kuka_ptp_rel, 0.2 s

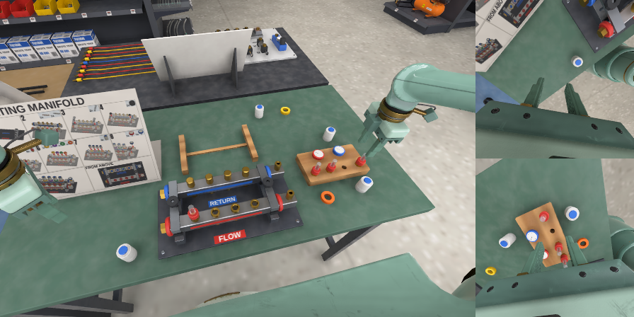R joints 82 73 -98 89 112 -84 -40, 423 -481 150, 1 1 -100, -99 17 0, 43. L joints 88 68 -94 122 115 -100 -149, 372 305 221, 0 0 -100, -82 -58 0, 41. Torso joints 450. Base. Camera 106 -17 630, 59 -14 -79, -23 -97 0

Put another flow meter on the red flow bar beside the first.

R: PTP_REL {A1 -1.30, A2 -1.31, A3 -1.53, A4 -7.31, A5 1.30, A6 3.89, A7 -13.14}
L: PTP_REL {A1 -0.34, A2 -0.03, A3 -0.08, A4 -0.16, A5 -0.40, A6 0.35, A7 -0.25}
SET_torso({t1 2.0})
